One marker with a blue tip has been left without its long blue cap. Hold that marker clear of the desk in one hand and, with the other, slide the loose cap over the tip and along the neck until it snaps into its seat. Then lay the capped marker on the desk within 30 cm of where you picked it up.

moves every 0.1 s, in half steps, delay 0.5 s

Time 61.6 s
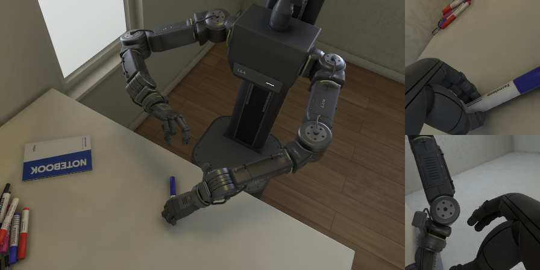C552 R498675377523561424565432465054t513506605i520572605m506573605r492534555l482533550e457680488 L500721345489599502595510529013t511470603i518446605m504443606r489448603l476449592e594670381

hold
R504500500
hold
Lt501492497i500503499m500503499
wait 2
Lt500495499i500502500m500502500r500501500
Lt500499500i500501500m500501500r500501500
Lt500501500i499500500m500499500r500499500l500499500
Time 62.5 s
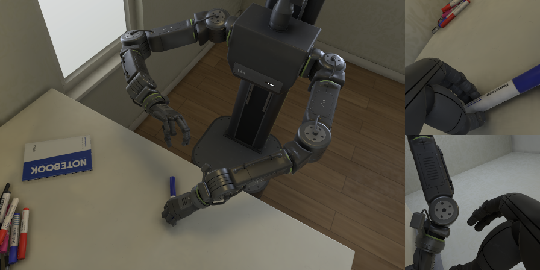C552 R498675377523561424565432465054t513506605i520572605m506573605r492534555l482533550e457680488 L500721345489599502595510529013t512470603i518445605m504443606r489448603l476449592e594670381

Lt500502500i500499500r500498500l500498500
Lt499503500i500498500m500498500r500497500l500497500
Lt499503500i500497500m500497500r500497500l500497500
Lt499504500m500497500r500496500l500497500
Lt500504500i500499500m500499500
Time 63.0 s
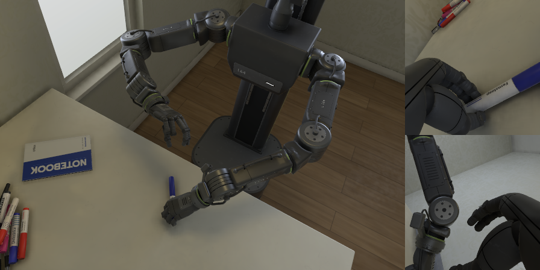C552 R498675377523561424565432465054t513506605i520572605m506573605r492534555l482533550e457680488 L500721345489599502595510529015t512471603i518444605m504442606r488448603l476449592e594670381

hold
Ll500499500
L502492502t500507501i500497500m500498500r500496499l500494500
L502478502t501516501i500491500m500493499r501490499l499486500
L507456505t501517501i500489500m499491499r501489499l500485500
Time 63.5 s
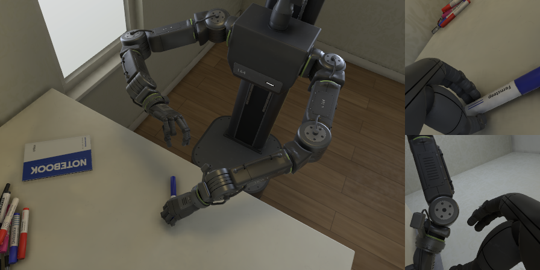C552 R498675377523561424565432465054t513506605i520572605m506573605r492534555l482533550e457680488 L500721345489599502595510529022t511474603i518441605m504438606r488443603l476445592e594670381

L511434509t501510501r501490500l501490500
L518418516
L529406525m500499500r500498500l501499500e539444488
L535404533e549442489
L540414534e547446491
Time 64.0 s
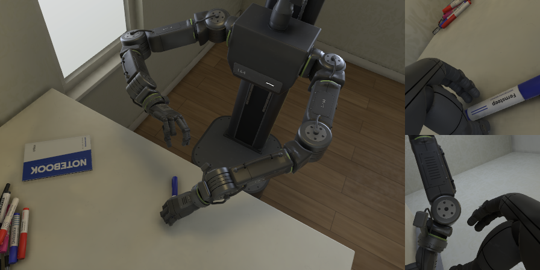C552 R498675377523561424565432465054t513506605i520572605m506573605r492534555l482533550e457680488 L500718345489599502595510529041t512488604i518434606m504433606r489434602l475432592e595668381

L535434531e538460494
L522462520
hold
hold
hold
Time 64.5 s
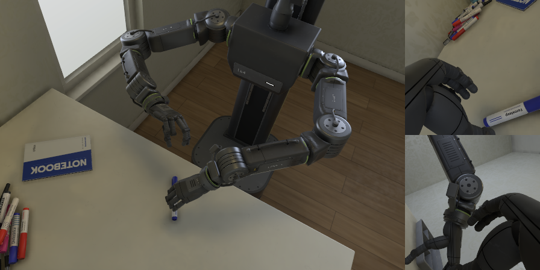C552 R498675377523561424565432465054t513506605i520572605m506573605r492534555l482533550e457680488 L506698350489599501595510529049t513491605i518430605m503430605r489430602l477428592e604656378

hold
hold
hold
hold
hold
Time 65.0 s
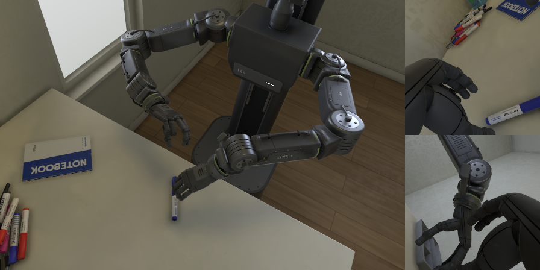C552 R498675377523561424565432465054t513506605i520572605m506573605r492534555l482533550e457680488 L508694353489599502595510529049t513491605i518430605m503430605r489430602l477428592e607653378

hold
hold
hold
hold
hold
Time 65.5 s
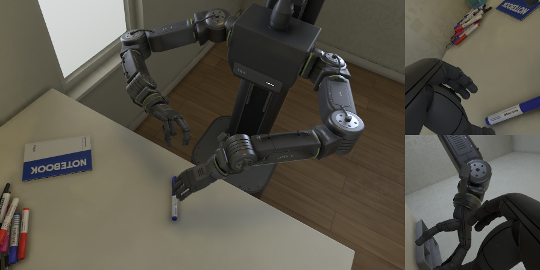C552 R498675377523561424565432465054t513506605i520572605m506573605r492534555l482533550e457680488 L508694353489599502595510529049t513491605i518430605m503430605r489430602l477428592e607653378

hold
hold
hold
hold
hold
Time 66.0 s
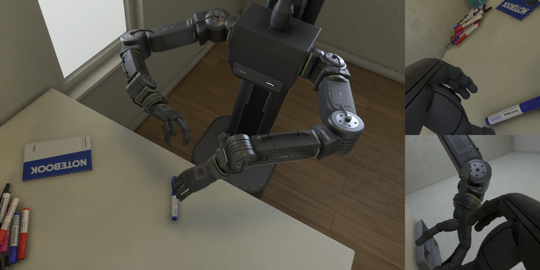C552 R498675377523561424565432465054t513506605i520572605m506573605r492534555l482533550e457680488 L508694353489599502595510529049t513491605i518430605m503430605r489430602l477428592e607653378

done
